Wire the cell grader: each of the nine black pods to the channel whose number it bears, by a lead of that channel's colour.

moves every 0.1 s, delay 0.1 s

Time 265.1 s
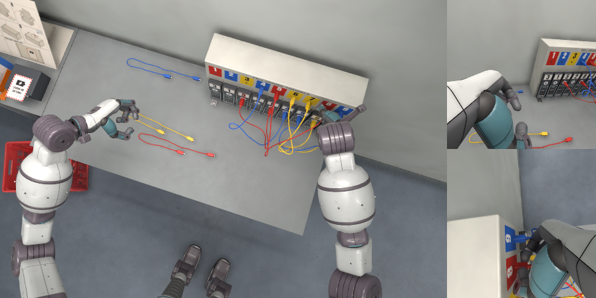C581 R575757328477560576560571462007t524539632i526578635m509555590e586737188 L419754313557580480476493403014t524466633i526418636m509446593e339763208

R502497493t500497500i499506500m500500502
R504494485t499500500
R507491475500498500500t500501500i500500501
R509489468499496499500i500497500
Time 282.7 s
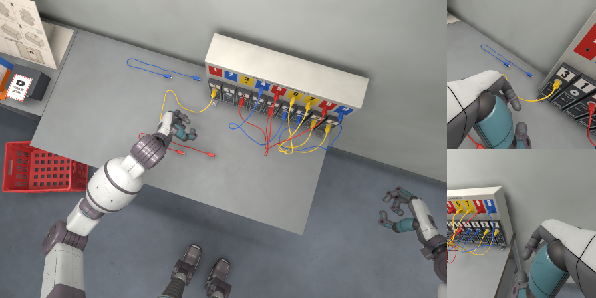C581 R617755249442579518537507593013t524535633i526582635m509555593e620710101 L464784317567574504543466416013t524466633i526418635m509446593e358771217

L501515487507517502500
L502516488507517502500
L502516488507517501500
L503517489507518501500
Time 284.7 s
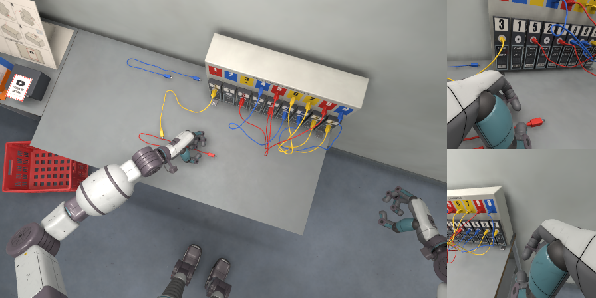C581 R617755249442579518537507593013t524535633i526582635m509555593e620710101 L472814300557580481469500405013t524466633i526418635m509446593e340760216

L517510493500498500500
L514512495
L509513497
L505511499
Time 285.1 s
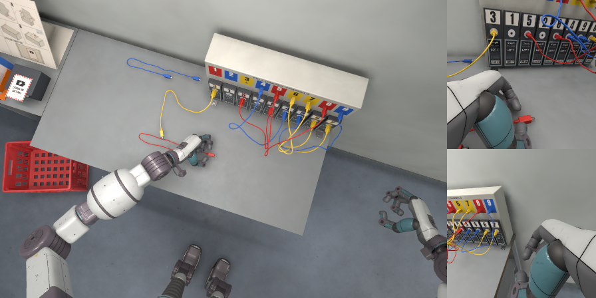C581 R617755249442579518537507593013t524535633i526582635m509555593e620710101 L478819298558580482471500404013t524466633i526418635m509446593e347766213

L502508500
L500505500
hold
hold
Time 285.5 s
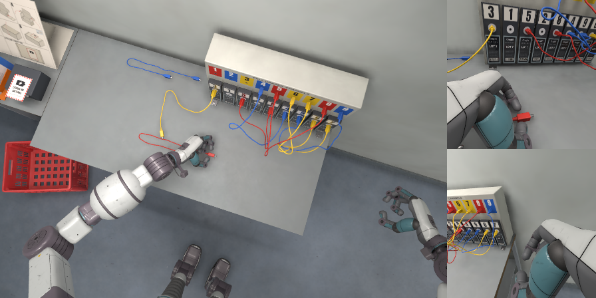C581 R617754249442579518537507593013t524535633i526582635m509555593e620710101 L479821298558580482471500404013t525465633i526418635m509446593e348768212

hold
Lt499499500i500502500
Lt499496500i500505500
hold
Li501505500
Li500505500
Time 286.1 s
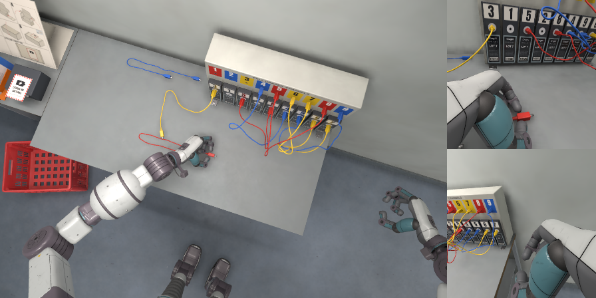C581 R617755249442579518537507593013t524535633i526582635m509555593e620710101 L479821297558580482471500404009t525463633i526422635m509446593e348768212

Lt499498500i500505500
Lt499498500i500505500
Lt499497500i501505500
Lt499496500i501505500
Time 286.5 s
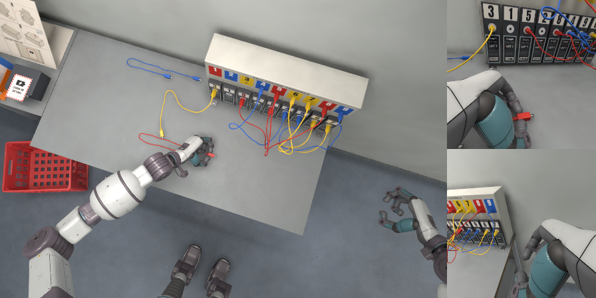C581 R617755249442579518537507593013t524535633i526582635m509555593e620710101 L479821298558580482471500404004t525461633i527428636m509446593e348768212

Lt499500500i500501499
Lt499498499i500502498m500500499
Lt500496498i501503497m500500496
Lt500495498i501505497
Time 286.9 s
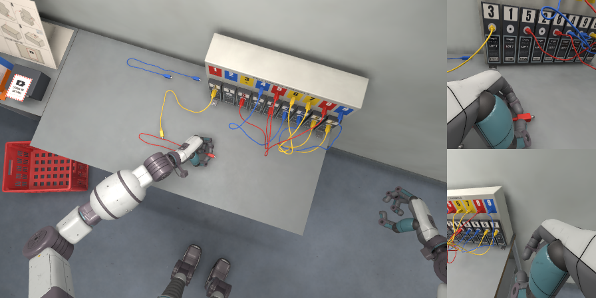C581 R617755249442579518537507593013t524535633i526582635m509555593e620710101 L479821298558580482471500404002t525460633i527430635m509446593e348768212

Li501504498m500500496
L500500500t500495499i501505498m500500496
L500497500m500500496
L500493500t500496499m500500496
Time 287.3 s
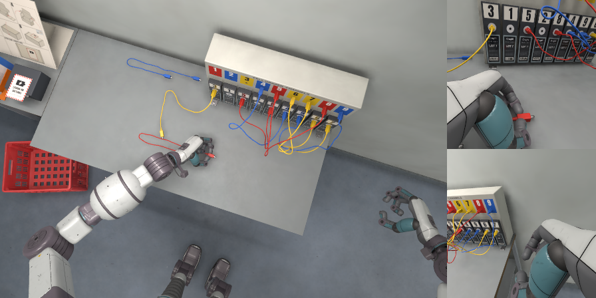C581 R617755249442579518537507593013t524535633i526582635m509555593e620710101 L479821298558580482471500404001t525459632i528430635m509445587e348768212

L500489500t500498500i500503499m500500496
L500487500i500502499
L500485500
L500485500
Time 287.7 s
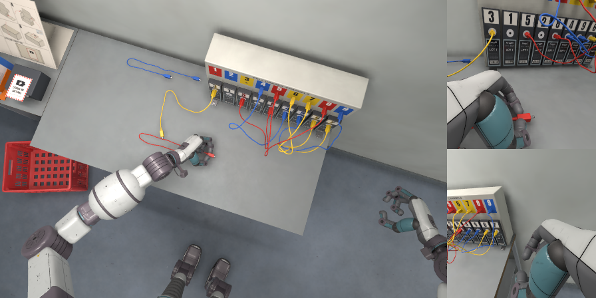C581 R617754249442579518537507593013t524535633i526582635m509555593e620710101 L479817298558580482471500404001t525460633i527430635m509445582e347767213

L500490500m500500501
hold
hold
hold
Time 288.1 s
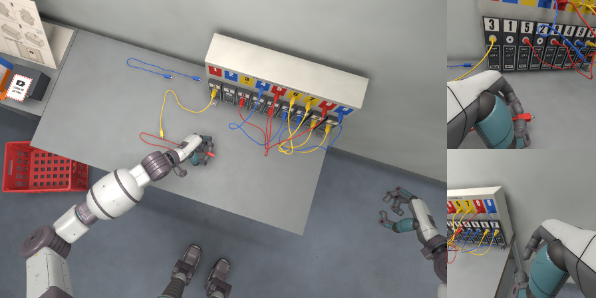C581 R617755249442579518537507593013t524535633i526582635m509555593e620710101 L479813297558580482471500404001t525460633i527430636m509445583e347766213

L498494501498498499500i500503499m500500501
L496489503496495499500t501495498i501506498
L495486504494491498500t501493497i501507496m500499498
L495487505493489497500m500499497
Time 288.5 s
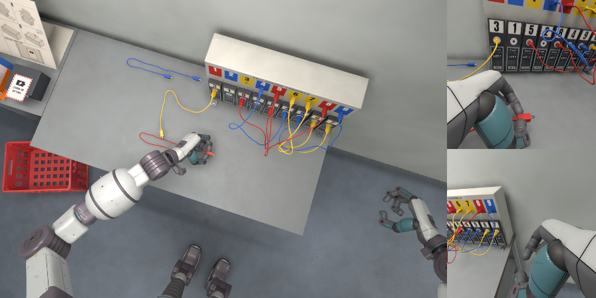C581 R617754249442579518537507593013t524535633i526582635m509555593e620710101 L478810298559578482476496403001t525459633i527431636m509445584e346766213

L496488506492487496500t501491497i502509496m500500497
L497488508491485496500t501492497i502508496m500500497
L498489508490484496500t501491497i502509496
L498490508491484495500t501490496i501510494
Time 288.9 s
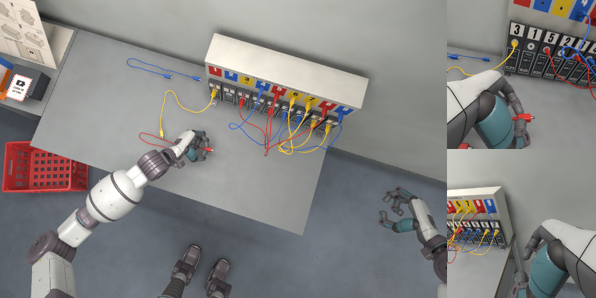C581 R617755249442579518537507593013t524535633i526582635m509555593e620710101 L476804301567572485495485401001t525459633i528431636m509445580e350770209

L498492509491484495500t502488495i502512493
L498493509491483495500t502486494i502513492
L499492509491483495500t502485493i503515491e520514492
L500493508492484495500t502483492i503516490
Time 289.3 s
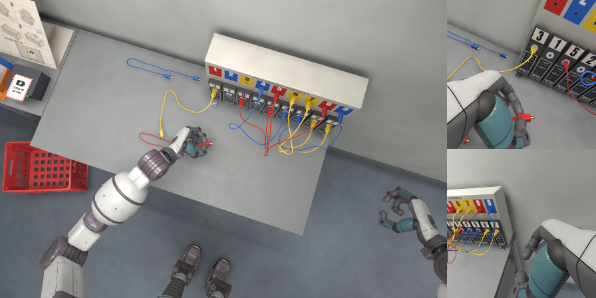C581 R617755249442579518537507593013t524535633i526582635m509555593e620710101 L476801305575565493517470406000t524459633i527431636m509445579e357777204

L500493509492484496500
L500494509491483496500
L499493510491483496500
L500494510491483496500
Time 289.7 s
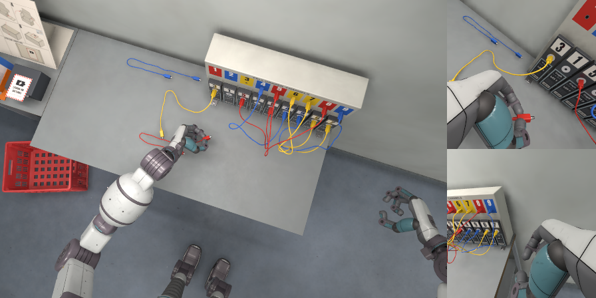C581 R617754249442579518537507593013t524535633i526582635m509555593e620710101 L476797310580559504536457417000t524458633i527431636m509445579e366782201

L500494510491484496500
L501495510491484496500
L502494511491484495500t503485493i503515491
L505494510490484495500t503484493i503516491e530506507
